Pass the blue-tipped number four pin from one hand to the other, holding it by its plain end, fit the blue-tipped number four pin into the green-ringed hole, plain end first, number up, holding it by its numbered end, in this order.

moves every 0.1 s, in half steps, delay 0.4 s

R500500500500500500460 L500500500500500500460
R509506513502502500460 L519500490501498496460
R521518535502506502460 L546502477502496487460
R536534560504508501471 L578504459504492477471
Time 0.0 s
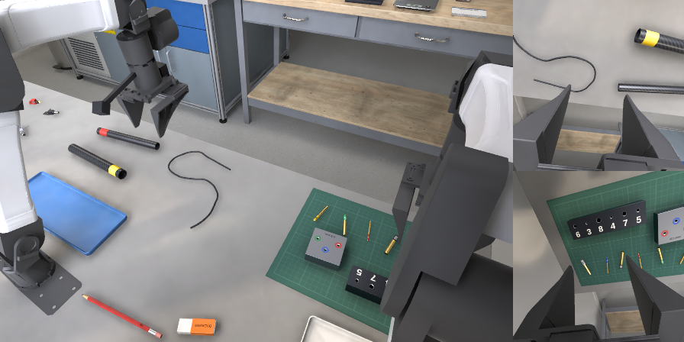C545 R561611315500600501416499554075 L435610394500600499415500553075

R548548580508512500500 L605504443504490469500
R546556583509514502500 L616502437504488467500
R541562576509514502500 L619502439504490469500
R529558556507510503500 L598502449503492473500
R519548533504508501500 L570502462503494481500
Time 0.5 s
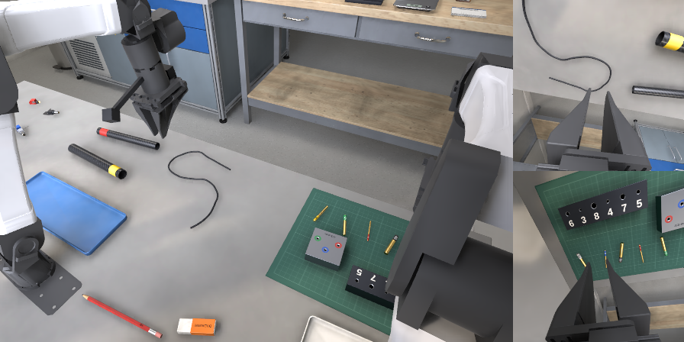C545 R567616325500600504418498558022 L447611388512599501414510550022

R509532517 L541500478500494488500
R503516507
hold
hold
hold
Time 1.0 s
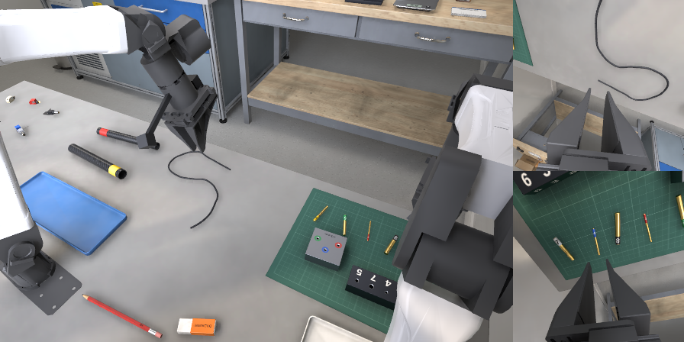C545 R573627336499600508423494563022 L467612378530595505414525546022

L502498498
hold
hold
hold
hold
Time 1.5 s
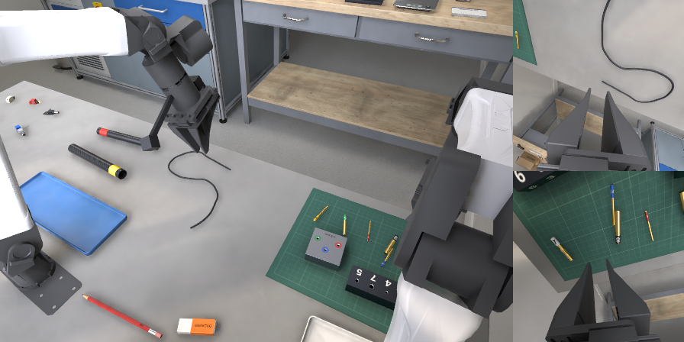C545 R573628336499600508423494563022 L468612377530595505414525545022

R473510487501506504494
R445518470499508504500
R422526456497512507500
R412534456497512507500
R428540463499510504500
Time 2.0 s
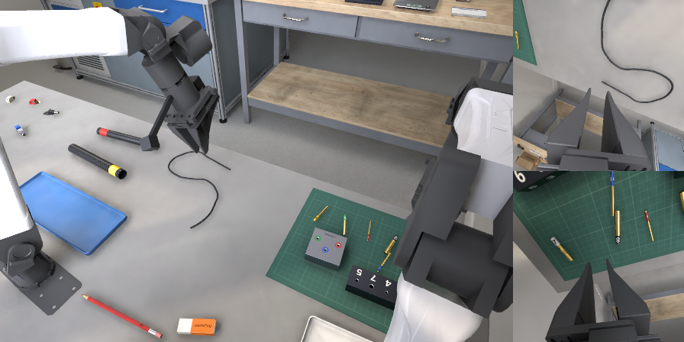C545 R572629335498600508423494564018 L467612377530595504414525545022

R453538476500506502500
R476530490
R489522496
hold
hold
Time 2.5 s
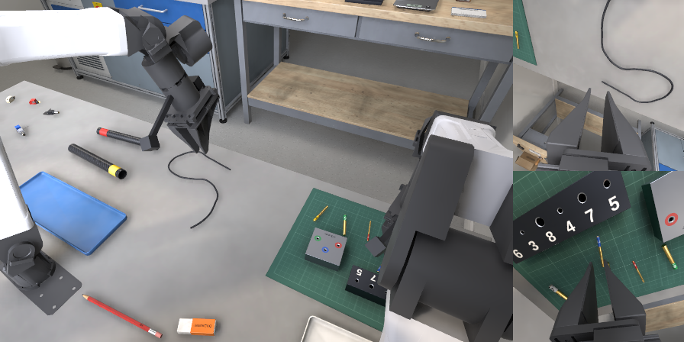C545 R556636326495600506428492569016 L468612377530595504414525545022

R506504497500504500500
R515502493500506500500
R519502490500508500500
R522502490
R523504492497504496500
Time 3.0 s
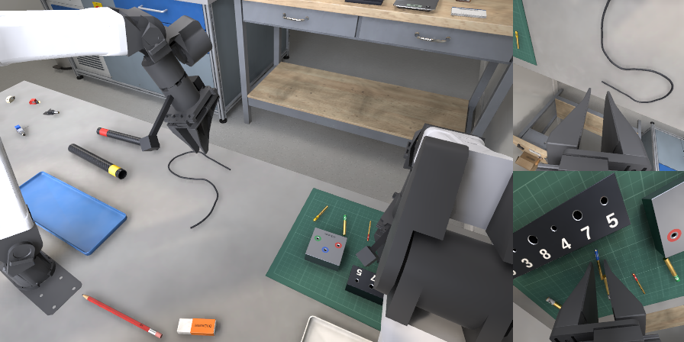C545 R555639326495600507429492570016 L467612377530595504414525545022

R523504494
R524502499497498494500
R526502507497494494500
R522502510497492494500
R518502509495492497500
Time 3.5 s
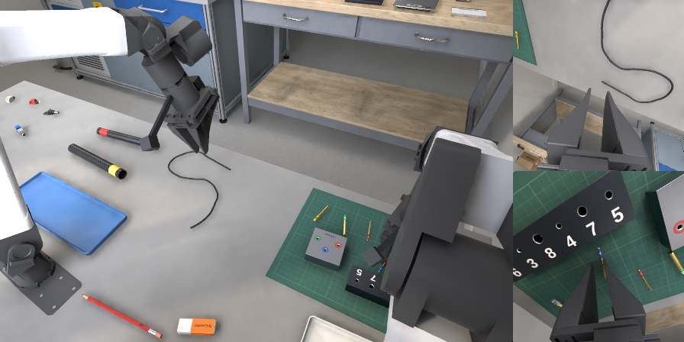C545 R557639325493600507432490573016 L467612377530595504414525545022

R513502506
hold
R504502499500498498500
hold
R502502500
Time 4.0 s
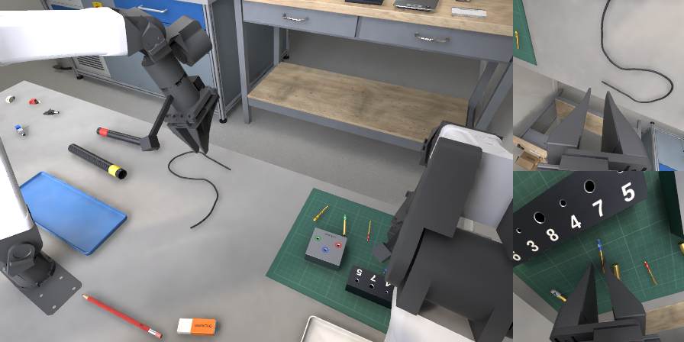C545 R561639326495600505429493570016 L467612377530595504414525545022

hold
R504502499500500498484
hold
hold
hold
hold
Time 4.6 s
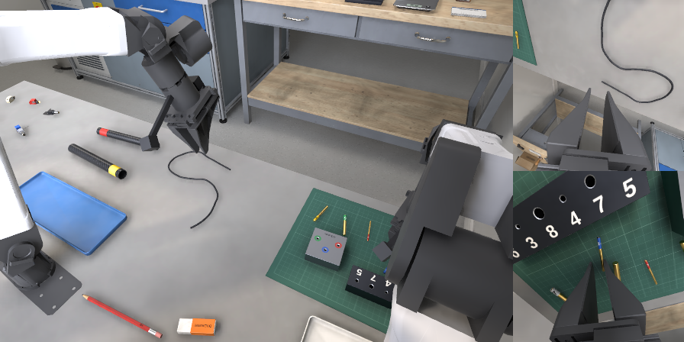C545 R561639327495600505429493570016 L467612377530595504414525545022

hold
R500480498498502500500 L521498484502498491500
R496462501499506504500 L542498465505494483500
R491454504496520513500 L565494445505492473500
R483458505492534524500 L579492432506490466500
R477464506490544532500 L589492422505490464500
R471468510490548534500 L592492419507488464500
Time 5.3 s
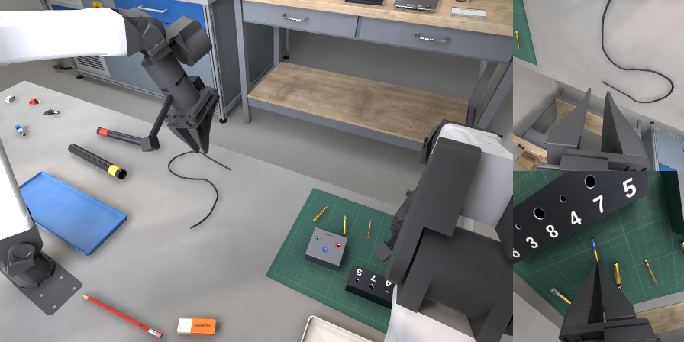C545 R561637327495600505430493571003 L470612375533594506415527545022

R468472514490548534500 L591494422507488464500
R467474517490548534500 L589498424507488464500
R465478517490548534500 L589502424507488464500
R463480517490548534500 L592504425507488464500
R463482517492548534500 L594506429507488464500
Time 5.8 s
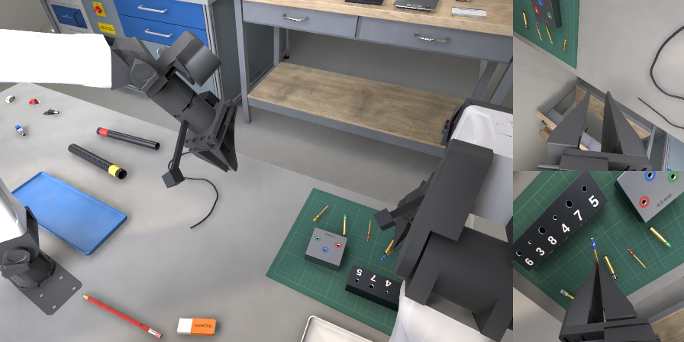C545 R557628328476597503455486588003 L488611359556582513421547540022

R463484517491548536500 L597510433505488464500
R463482517492546534500 L591512444506490468500
R463482517492546534500 L584512458505490471500
R465484519494544532500 L565514475504492479500
R471488518493538528500 L545510489503494485500
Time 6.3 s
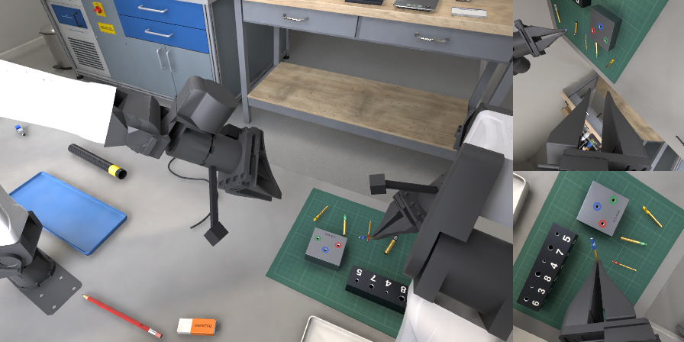C545 R548623332452587511496486599003 L510611341575562524434566537022

R482492512495524517500 L526506497
R493494505
R498496502500504502500 L506500501499500496500
L504498501
hold
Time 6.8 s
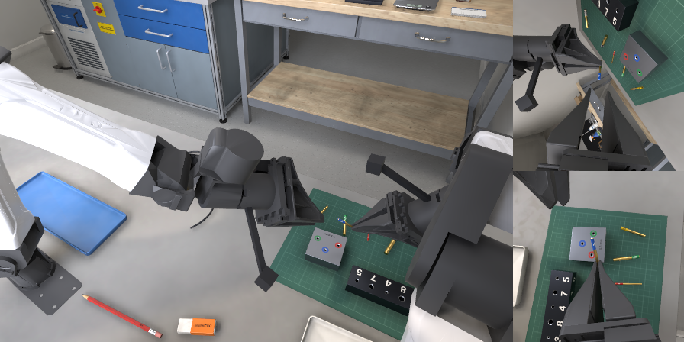C545 R540620336438574524531496595003 L525614334583547530445575536022

L504502501500500500500
L517512515500498502500
L532522529503498504500
L537526534
L534524528503500504500
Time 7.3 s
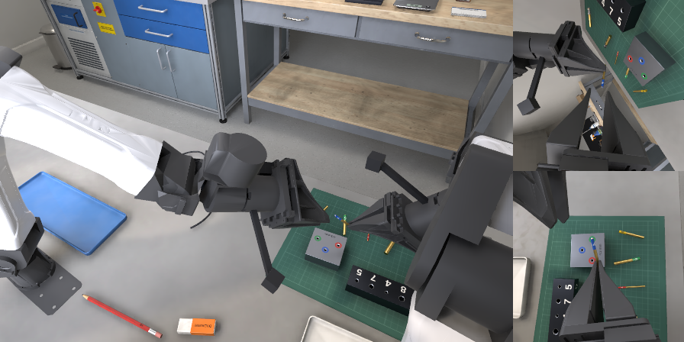C545 R540620336437574525533497594003 L526615334584545530446576536022

L526518517
L518512509
hold
hold
hold
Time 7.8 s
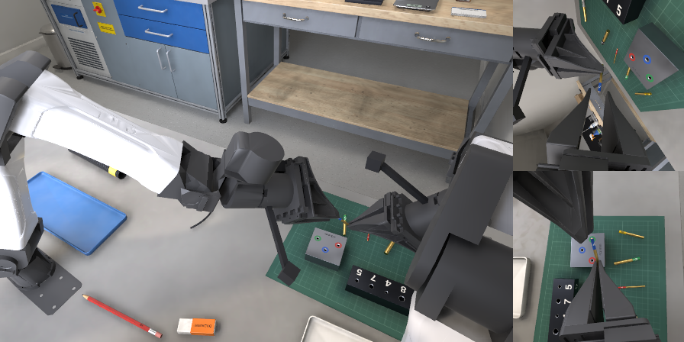C545 R540620336437574525533497594003 L533619340583546532444575536022

L500502500500502502478
hold
hold
hold
hold
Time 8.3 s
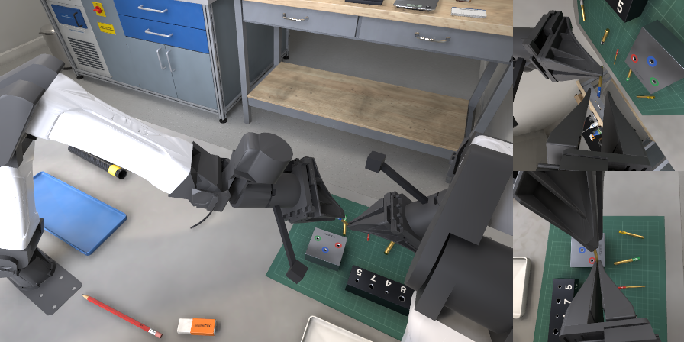C545 R540620336437574525533497594003 L534620340582547532444574536020

hold
R500498502502502500527
hold
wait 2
R504492501 L498500502506508509500
R510484498 L493492503514522522500
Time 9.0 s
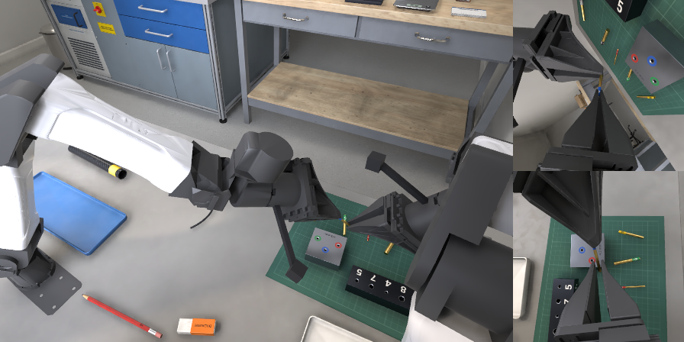C545 R540620336437574525534497594029 L534620340582547532444574537002

R519474494 L487490505523532534500
R528468488 L480490504526538540500
R534472487500502502500 L480492502528538539500
R538486485499504506500 L482498499528538541500
R532498488499506506500 L482504499528538541500
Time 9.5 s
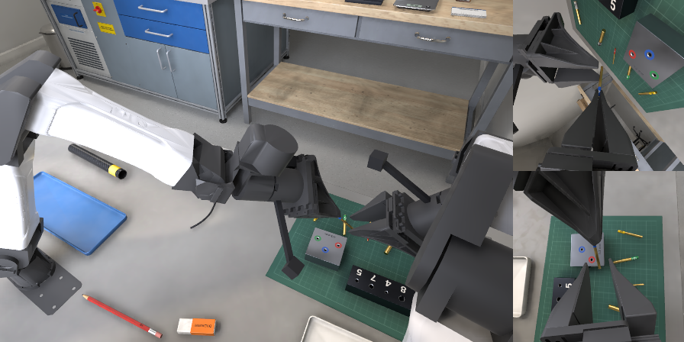C545 R542618335437574526534496594030 L533619341580554527440564548003

R519500492 L482506499526540542500
L481508496526540542500
L482510493526538542500
L484510491526534538500
L488512492521528533500
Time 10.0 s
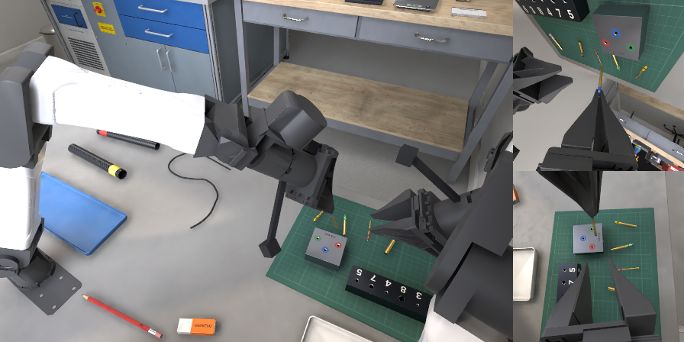C545 R549615333437572528537497593030 L529618341566572519445530577003

L491510496515522524500
L493510497509514517500
L496506499506508509500
hold
L500502500502502502500
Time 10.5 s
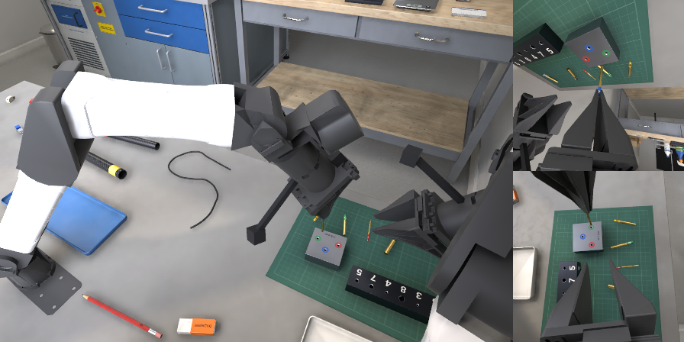C545 R549614333437572528538497593030 L526619340549585518462502592003

hold
hold
L498510500
L500518498
L500518498502502502500
L502510500
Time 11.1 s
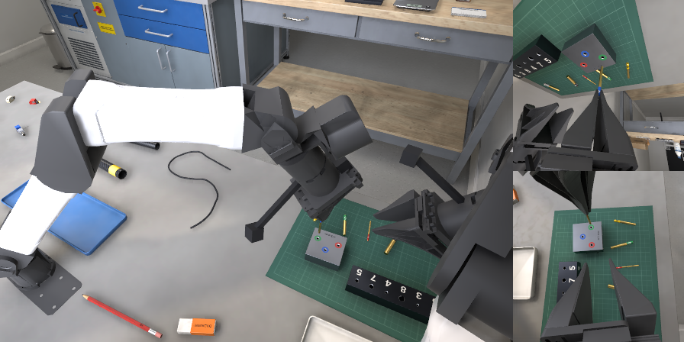C545 R549614333437572528538497593030 L526620339547586518465499594003

L500506500
hold
hold
L502500502
hold
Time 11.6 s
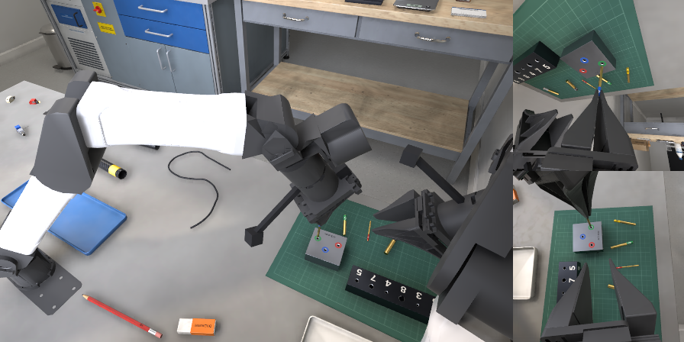C545 R549614333437572528538497593030 L526623339546587518466498594003

L505500503
L507500503
L507506503
L505512503
L502514502
L500514502
hold
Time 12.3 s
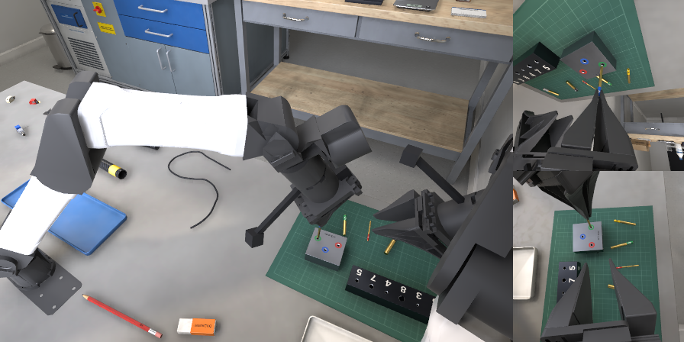C545 R549614333437572528538497593030 L526623339546587519466498594003

hold
L498502500
L498496498
L496500501
L498508500
L498512500
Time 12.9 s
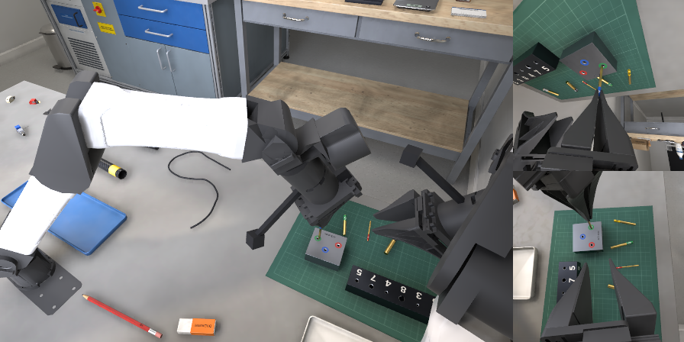C545 R549614333437572528538497593030 L526624339547586519466498594003

L500512500
hold
hold
hold
L500508502
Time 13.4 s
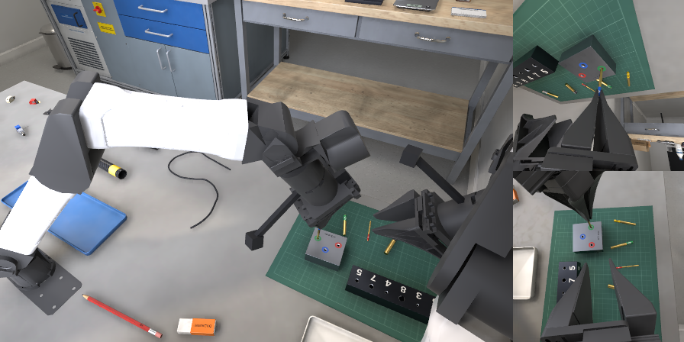C545 R549614333437572528538497593030 L526625339546587519466498594003

L500516502
L500520500
L500520500500500498500
hold
L500510500
hold
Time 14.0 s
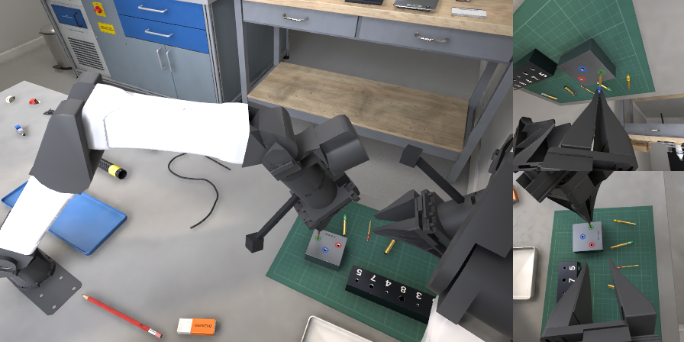C545 R549614333437572528538497593030 L526627339546587519466498594003

hold
L500508500500502500527
hold
L502504498
L504502499500500500500
L502494500
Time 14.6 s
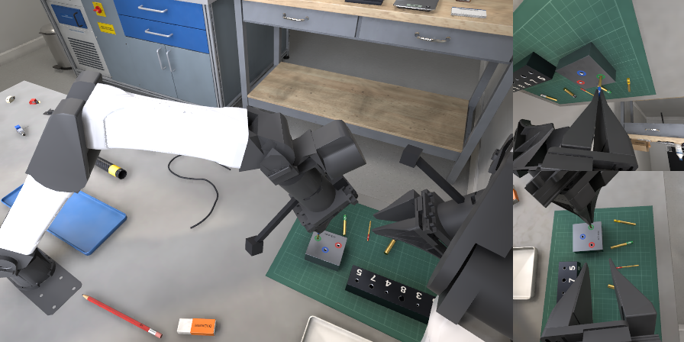C545 R549614333437572528538497593030 L526629339547586519466498594005

L495484497
L489466496
L484438493
L482420493
L480422494
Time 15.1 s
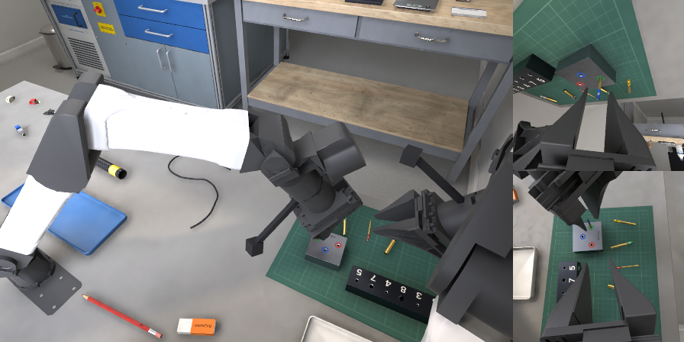C545 R549614333437572528538497593030 L526629339547586519466498594030

L483442495
L489466496
hold
L498494500
hold
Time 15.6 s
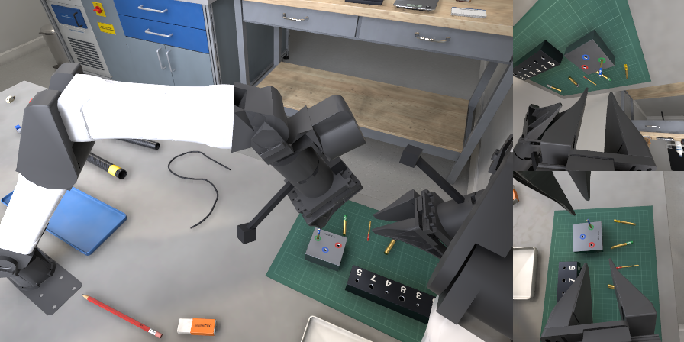C545 R549614333437572528538497593030 L523615338547586518466498594030

hold
hold
hold
hold
hold
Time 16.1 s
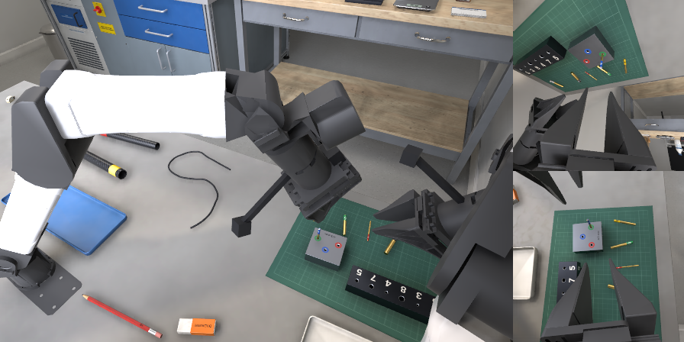C545 R549614333437572528538497593030 L522613337547587518466498594030

hold
hold
hold
hold
hold
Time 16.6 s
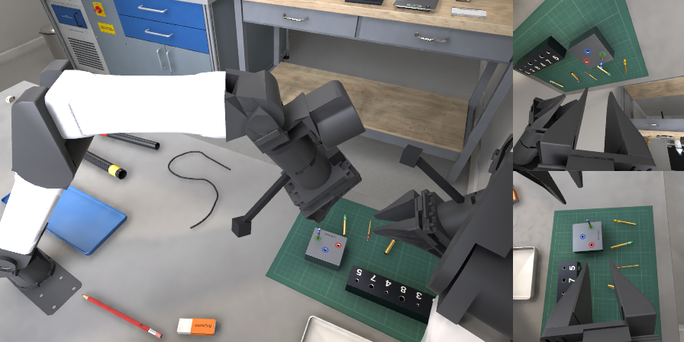C545 R549614333437572528538497593030 L522613337547587518466498594030

done
